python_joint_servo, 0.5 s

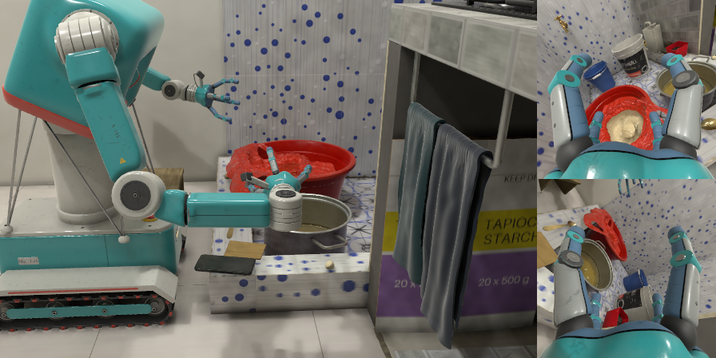R joints 37 25 7 75 108 -89 -21, 517 -198 405, 4 100 -7, 94 -1 33, 126, tips 0 -73 123, 72 0 123, 0 72 123, -72 0 123. L joints -25 53 5 126 50 17 102, 403 394 460, 94 -31 -12, -25 -91 33, 114, tips 0 64 123, 64 0 124, 0 -64 124, -64 0 124. Torso joints 23. Camera 414 -1346 859, 6 93 -37, 100 -7 0
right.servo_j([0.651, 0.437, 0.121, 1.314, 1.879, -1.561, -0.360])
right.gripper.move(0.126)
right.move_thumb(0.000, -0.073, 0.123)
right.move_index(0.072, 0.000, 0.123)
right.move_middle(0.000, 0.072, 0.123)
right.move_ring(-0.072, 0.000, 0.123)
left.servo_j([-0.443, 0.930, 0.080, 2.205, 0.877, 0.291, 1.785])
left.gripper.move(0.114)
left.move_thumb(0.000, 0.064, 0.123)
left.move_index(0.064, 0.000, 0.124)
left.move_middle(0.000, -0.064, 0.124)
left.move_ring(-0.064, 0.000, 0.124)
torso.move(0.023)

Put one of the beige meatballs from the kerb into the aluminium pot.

left.servo_j([-0.425, 0.612, 0.196, 2.180, 0.966, -0.114, 1.741])
left.gripper.move(0.084)
left.move_thumb(0.000, 0.052, 0.124)
left.move_index(0.044, 0.000, 0.124)
left.move_middle(0.000, -0.044, 0.124)
left.move_ring(-0.044, 0.000, 0.124)
